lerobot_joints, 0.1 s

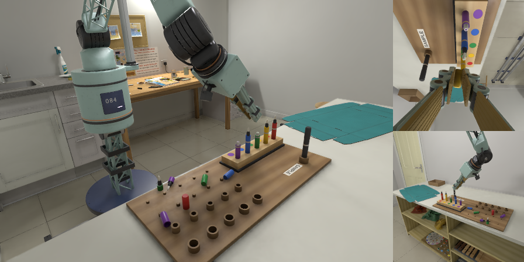R joints 6 59 79 53 60 57, 960 141 192, 2 69 -72, -99 10 7, 16. Torso joints 227. Base. Camera 1399 -447 440, -72 58 -39, 64 76 -5
{"j1.pos": 5.8, "j2.pos": 58.8, "j3.pos": 79.0, "j4.pos": 53.0, "j5.pos": 60.1, "j6.pos": 56.8, "grip.pos": 9, "t1.pos": 227.5, "forward.pos": 0.0, "left.pos": 0.0, "turn_left.pos": 0.0}

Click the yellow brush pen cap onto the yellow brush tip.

{"j1.pos": 5.9, "j2.pos": 61.6, "j3.pos": 79.3, "j4.pos": 62.3, "j5.pos": 65.6, "j6.pos": 45.9, "grip.pos": 0, "t1.pos": 227.4, "forward.pos": 0.0, "left.pos": -0.1, "turn_left.pos": 0.0}
